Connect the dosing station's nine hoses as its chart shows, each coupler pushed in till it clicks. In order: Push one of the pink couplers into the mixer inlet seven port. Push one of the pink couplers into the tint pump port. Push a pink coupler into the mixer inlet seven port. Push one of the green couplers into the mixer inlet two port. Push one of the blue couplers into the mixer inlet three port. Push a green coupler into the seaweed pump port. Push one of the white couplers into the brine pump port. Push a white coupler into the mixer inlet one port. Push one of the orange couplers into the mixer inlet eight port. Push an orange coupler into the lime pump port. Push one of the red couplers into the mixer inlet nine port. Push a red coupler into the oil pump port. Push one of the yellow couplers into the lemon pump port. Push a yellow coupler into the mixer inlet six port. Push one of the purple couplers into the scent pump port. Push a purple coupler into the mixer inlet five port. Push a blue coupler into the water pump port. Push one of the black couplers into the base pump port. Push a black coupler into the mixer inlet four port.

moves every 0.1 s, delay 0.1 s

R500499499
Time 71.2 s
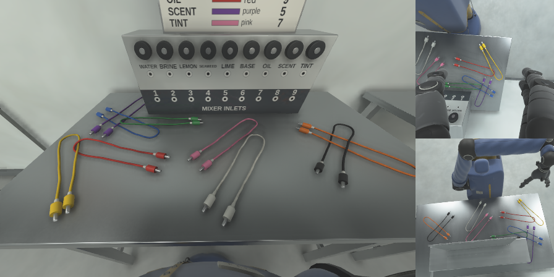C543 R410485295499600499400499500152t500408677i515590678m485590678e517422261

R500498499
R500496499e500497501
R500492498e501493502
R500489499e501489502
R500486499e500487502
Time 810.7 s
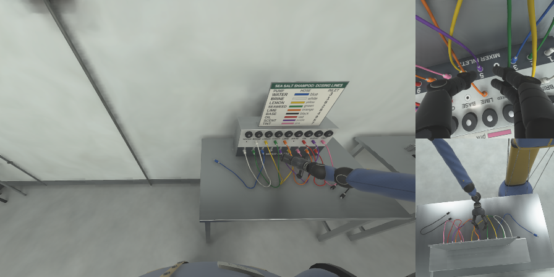C543 R637685398495560580405473514029t500473677i515525678m485525678e693565262

R461461491500491500500
R460461492500491501500
R459461493500491501500
R457465494500490501500
R454470497500490501500
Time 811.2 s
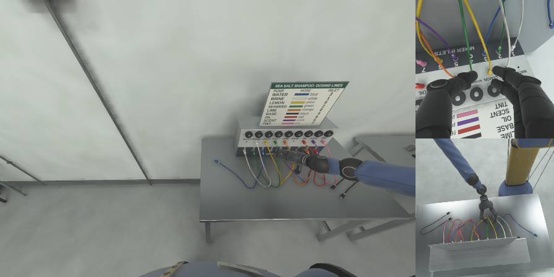C543 R613664393481560578404473497029t500473677i515525678m485525678e695560253

R450478500499490500500e497496520
R447486503499490500500
R446492506500490501500
R446498506500490501500
R446500507500491500500e489503541
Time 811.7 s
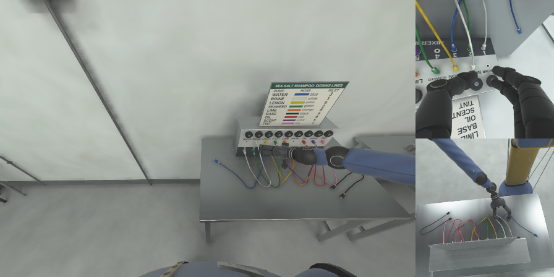C543 R588658395468560573406472482029t500473677i515525678m485525678e693560265

R446502507500491500500e486502544
R447506509500491501500e483504545
R449512510500491501500e481507545
R452519512500491500500
R455524514500492500500
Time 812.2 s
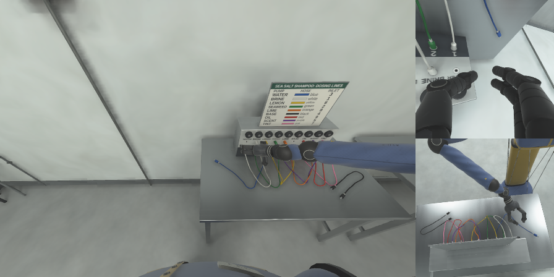C543 R557664401455560566411472465029t500473677i515525678m485525678e682563295

R459529515500493501500
R463533514500493501500e474517539
R466534515500494500500
R466534515500494500500
R466535515500494500500
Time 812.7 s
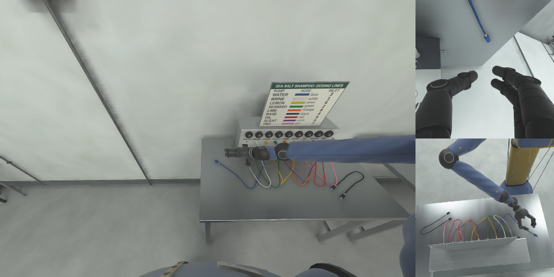C543 R539680409447560560416471455029t500473677i515525678m485525678e671571313

R468535515500494500500e470521531
R470536514500494500500e470522528
R475536512500493500500e473523522
R485528507500493500500e481517514
R494520502500495500500e489509508
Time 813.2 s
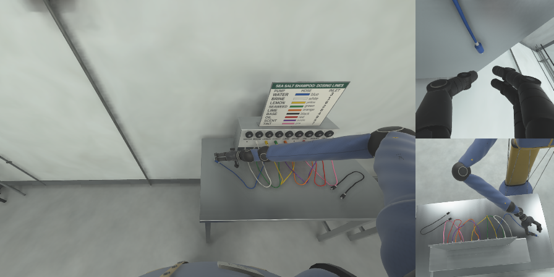C543 R523701416439560551423470443029t500473677i515525678m485525678e653584330

R500510499e496506502
R500502499501499500500
hold
hold
hold
hold
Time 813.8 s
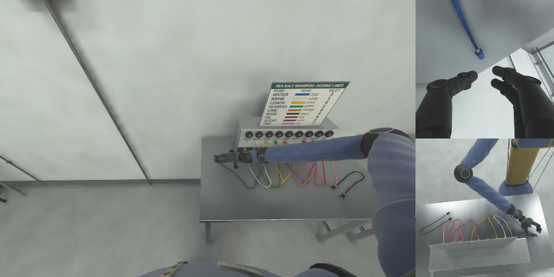C543 R523704417438560550424471441029t500473677i515525678m485525678e652586331

hold
hold
R499499500
R499499500
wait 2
R499505499t500502500i500499500
R498513500t500508498i500494498m500495499
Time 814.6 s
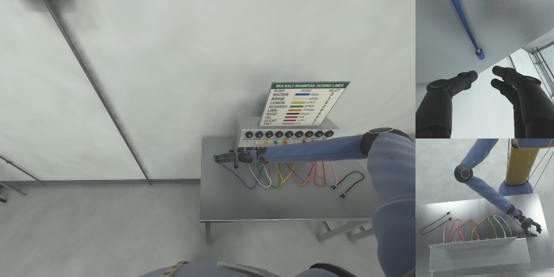C543 R523704417438560550424471442029t500473677i515525678m485525678e652586331

R497519500t500502500i500498500m500499500
R498520501499500499500t500507498i500494499m500494499
R498519500t500498501i500500501m500500501e490511505
R498516500m500500501e491508505
R499511499
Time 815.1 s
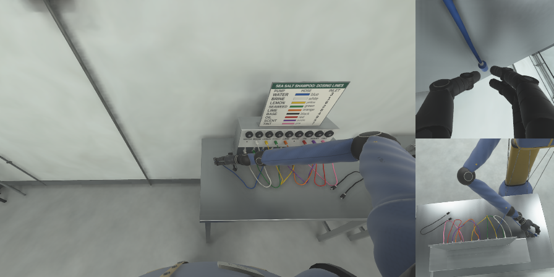C543 R522714418438561549424470442018t500480675i515520677m485521677e648592333

R500506499
Rt500503501i500496500m500496500
R499503498t500503501i500495500m500495500
Rt500503501i500495500m500495500
Rt500504501i500495500m500495500
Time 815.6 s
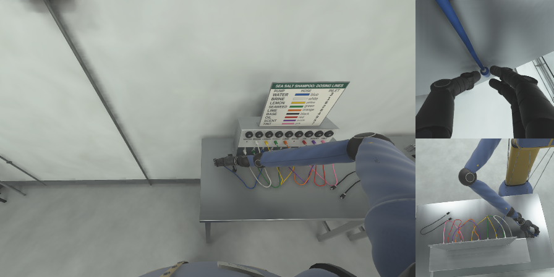C543 R522717419438561550424471442014t500482676i515518678m485519678e647593334

Rt500505500i500495500m500495500
Rt500499500i500499500m500495500
Rm500494500
Rm500494500
Rt500499500m500494500
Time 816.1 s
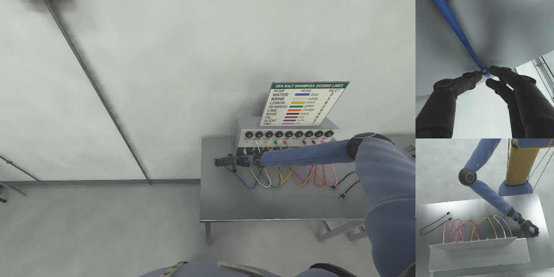C543 R522717419438561550424470442009t500483677i515518678m485512678e647593334

Rt500510497i500492498m500494497
Rt500519491i500485494m500488493
Rt500526487i500478491m500484490
Rt500520490i500480492m500490494
Rt500514494i500482494m500496499
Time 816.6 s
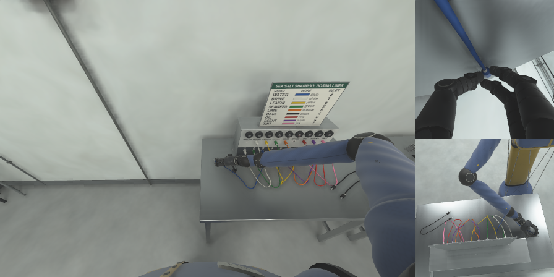C543 R522717419438561550424470442000t500488674i515518678m485500673e647593334

Rt500516493i500479492m500495498
Rt500519490i500476490m500492496
Rt500520490
R499497498i500475490m500492496
R499492497t500520490m500492496
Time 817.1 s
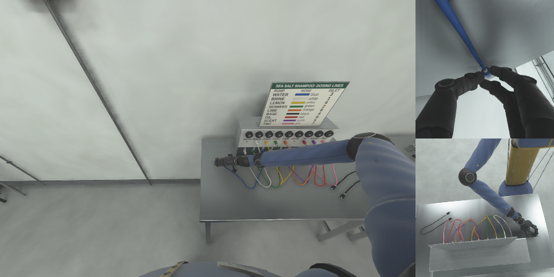C543 R522717419438561550424470442000t500488675i515518678m485499673e647593334

R498482498t500518491i500476490m500494496
R499476499t500513495i500481493m500498499
R499477499t500507498i500485495m500502501
R499482499t500507498i500486495m500502501e504490500
R499489500t500507497e502492501
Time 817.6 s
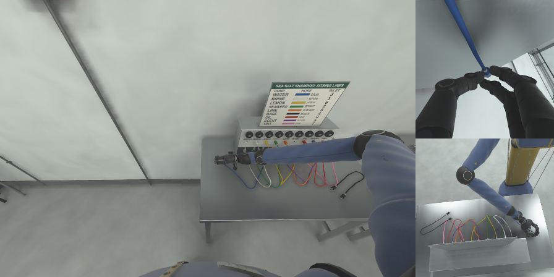C543 R522709418438561550424471442000t500488676i515518678m485500674e650589332

Rt500509496i500485494
hold
hold
hold
hold
hold
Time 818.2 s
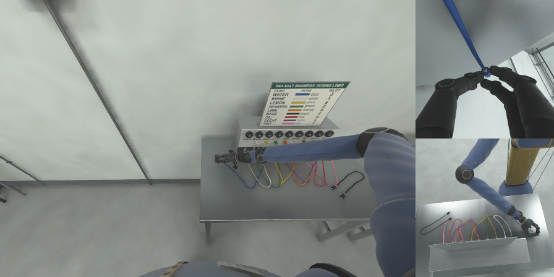C543 R522707418438561550424471442000t500487676i515518678m485501674e650587332

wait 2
R504493497500502500500
R511487495501504500500
R519480492501507500500
R524476489500509500500
R528473488500512499500e524487478
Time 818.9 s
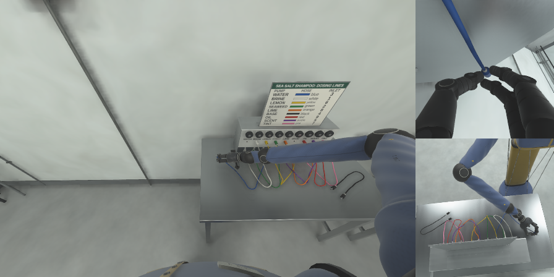C543 R527702416441561554421471446000t500487676i515518678m485501674e655585328

R529472487500514499500t500510496i500484494m500498500e523486478
R529472487500515499500t500512495i500482493m500496499e523488476
R530472486501515499500t500515494i500479492m500494498e522489475
R531472485501516499500t500517492i500477491m500493497
R532473485500517499500t500519490i500476489m500492495
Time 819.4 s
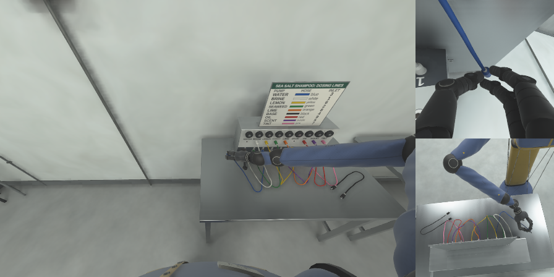C543 R546686409460561568408472471000t500488676i515518679m485499674e670576312

R533475488500518499500t500522489i500474488m500491495
R533477491500518499500m500491495e513491482
R533482493500518499500i500473488e511492485
R532486497500518499500e505495491
R530491505500518499500e501497498
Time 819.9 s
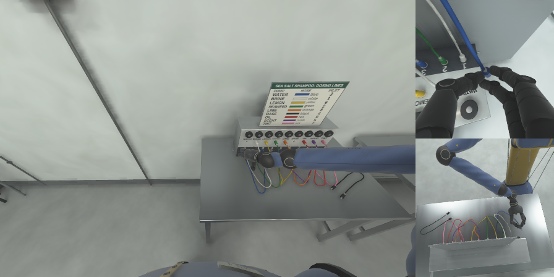C543 R563675404482562577404473499000t500488676i515518679m485498673e676572304

R527496514500516499500e497498505
R518501521500512498500e492501513
R510504525500507498500e489502516
R504504521500504499500
R501501514
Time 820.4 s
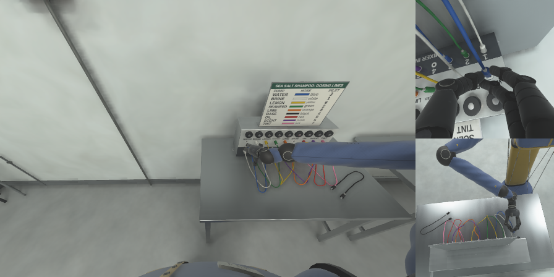C543 R577675414502562579406474522000t500488676i515518679m485498673e674572308

R500500505500501500500t500519491i500474488m500493496
Rt500514494i500478491m500497498
Rt500508497i500482493m500501500
Rt500507497i500483493
R498498500t500508497m500501501
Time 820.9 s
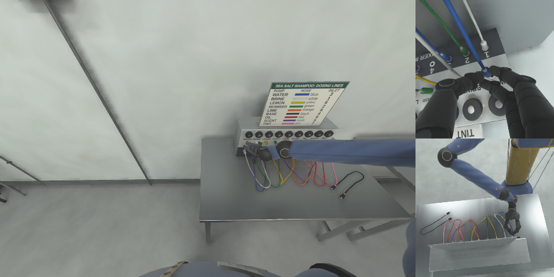C543 R577676416503562579406474524000t500487676i515518679m485499674e673572309

R498498502
R497499503
R496499503499501500500
R496499503
R496498504t500511495m500498499
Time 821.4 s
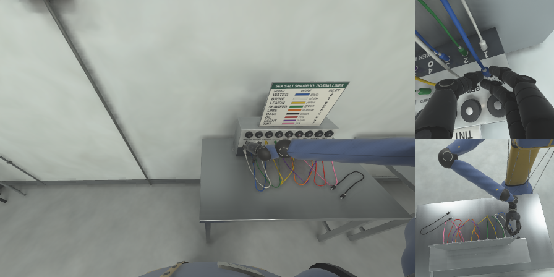C543 R576676418503562578407474524000t500486676i515517678m485500675e672573311

R497498504t500509496i500484494m500499499
R497498503499500499500
R497499503
R497499504t500510496i500483494
R498499504t500509497i500484494
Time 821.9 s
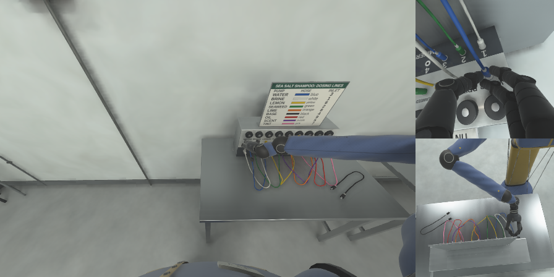C543 R575676420504563577406475525000t500487676i515517678m485500674e670573313

R499498504
R499498504t500509496
R499498503
R498498503
R498498504e500497503
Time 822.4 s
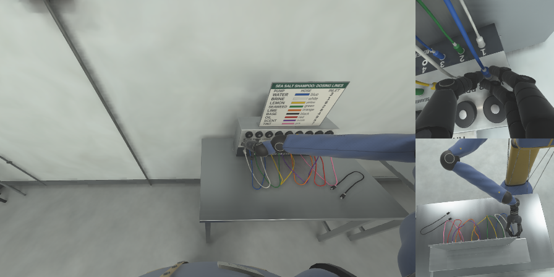C543 R575676423504563577406475525000t500486676i515517678m485500674e669573314

R499498504t500512495i500482493m500498499
R499498505t500515494i500481492m500496498
R499499504t500518492i500479491m500494497
R499499503t500520491i500477490m500493497
R499499503t500522489i500475488m500492495
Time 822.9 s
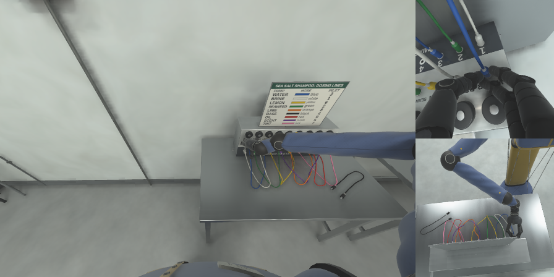C543 R575676425504563577406475525000t500487676i515516678m485499674e668572316

R499499503t500523488i500474487m500491495
Ri500474488
Rt500523489
hold
Rt500517492i500480491m500494497
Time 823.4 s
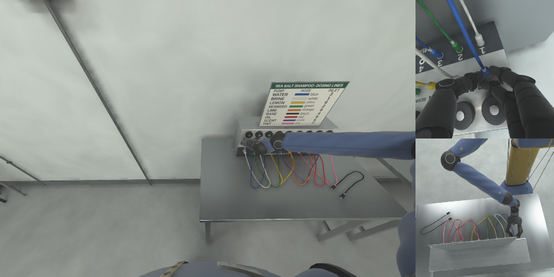C543 R575676425504564577406475525000t500487676i515516678m485497673e668572317

R500499501t500506498i500493498m500498499
R501499500t500499500i500501500m500501500
R501499499t500498500i500502500m500502500
R500500498t500497500i500503500m500503500
R499500496501500500500t500496500i500503500m500504500
R498500494t500491500i500507500m500517503
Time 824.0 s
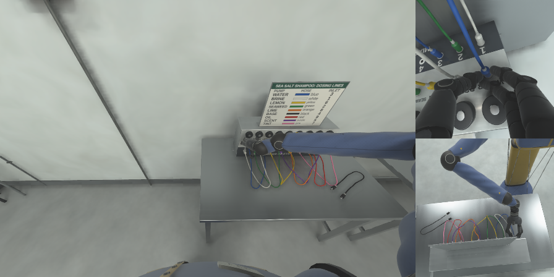C543 R575676425504563577406475525002t500485676i515520678m485499673e669572316

R497499494502500500500t500492500i500505500m500518504
R497499494502500500500t500496500i500501499m500516503
R497500494502500500500i500497499m500509502
R496499495502500500500
R497499497i500498500
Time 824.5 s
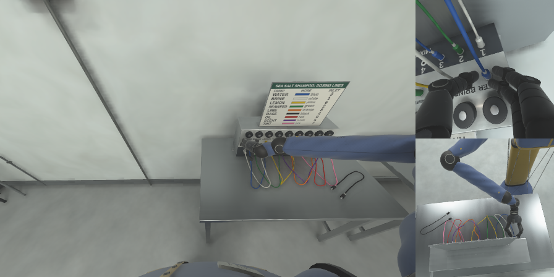C543 R575677422504561579406474524022t500477676i515524678m485519677e669574314

hold
hold
Rt500504500i500497500m500497500
Ri500496500
Rt500504500i500496500m500496500
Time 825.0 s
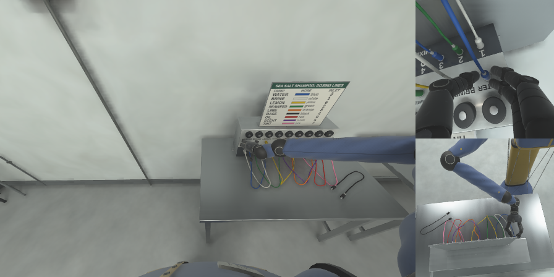C543 R574677422504560580406474524017t500480676i515520678m485519678e669574314

Rt500504500i500496500m500496500
Rt500504500i500496500
Rt500504500i500496500m500496500
Rt500499500i500496500m500496500
Ri500496500
